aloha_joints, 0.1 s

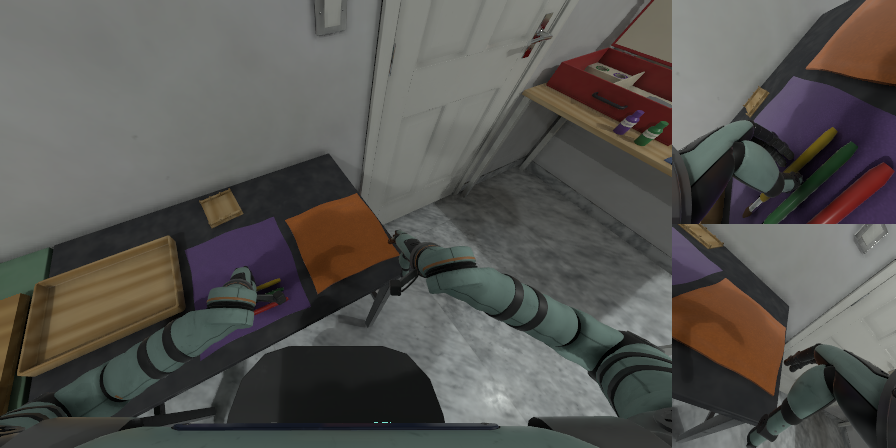R joints 21 45 -43 137 43 -104 89, 369 -147 868, 5 1 -100, 99 15 5, 81, tips 13 -10 103, 18 89 104, 3 90 105. L joints 6 39 -44 132 29 -118 119, 325 209 795, 2 1 -100, -90 -44 -2, 19, tips 13 -23 104, 18 -54 106, 3 -54 105. Torso joints 270. Base. Head 0 50. Camera 118 0 1386, 56 0 -83, 0 -100 0
[0.105, 0.683, -0.768, 2.303, 0.506, -2.054, 2.070, 0.23, 0.013, -0.023, 0.104, 0.018, -0.054, 0.106, 0.003, -0.054, 0.105, 0.374, 0.778, -0.757, 2.383, 0.757, -1.808, 1.549, 1.00, 0.013, -0.010, 0.103, 0.018, 0.089, 0.104, 0.003, 0.090, 0.105, 0.270, 0.000, 0.000, 0.000, -0.001, 0.874]

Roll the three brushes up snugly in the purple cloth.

[0.105, 0.683, -0.768, 2.303, 0.506, -2.054, 2.070, 0.29, 0.013, -0.021, 0.104, 0.018, -0.057, 0.106, 0.003, -0.057, 0.105, 0.374, 0.778, -0.757, 2.383, 0.757, -1.808, 1.549, 1.00, 0.013, -0.010, 0.103, 0.018, 0.089, 0.104, 0.003, 0.089, 0.105, 0.270, 0.000, 0.000, 0.000, -0.001, 0.874]
